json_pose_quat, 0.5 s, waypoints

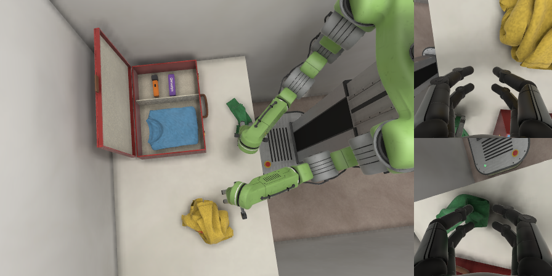R 368 10 34, -8 -33 -94, 23 91 -34, 34, tips 18 -25 147, 18 25 147, -18 25 146, -18 -25 147. L 454 283 111, 0 0 -100, 100 9 0, 33, tips 18 25 147, 18 -25 147, -18 -25 147, -18 25 147. Base. Camera 565 253 1257, -2 -19 -98, -99 11 -1
{"right": {"position": [0.368, 0.010, 0.034], "rotation": [0.022, -0.124, -0.977, 0.170], "gripper": 0.034, "thumb": [0.018, -0.025, 0.147], "index": [0.018, 0.025, 0.147], "middle": [-0.018, 0.025, 0.146], "ring": [-0.018, -0.025, 0.147]}, "left": {"position": [0.454, 0.283, 0.111], "rotation": [0.000, -0.676, -0.737, -0.001], "gripper": 0.033, "thumb": [0.018, 0.025, 0.147], "index": [0.018, -0.025, 0.147], "middle": [-0.018, -0.025, 0.147], "ring": [-0.018, 0.025, 0.147]}, "base": [0.000, 0.000, 0.000]}

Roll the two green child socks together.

{"right": {"position": [0.368, 0.001, 0.022], "rotation": [0.025, -0.145, -0.975, 0.166], "index": [0.018, 0.025, 0.146]}, "left": {"position": [0.454, 0.283, 0.110], "rotation": [-0.002, -0.671, -0.741, 0.000], "gripper": 0.034, "thumb": [0.018, 0.024, 0.147], "index": [0.018, -0.024, 0.147], "middle": [-0.018, -0.023, 0.147]}}
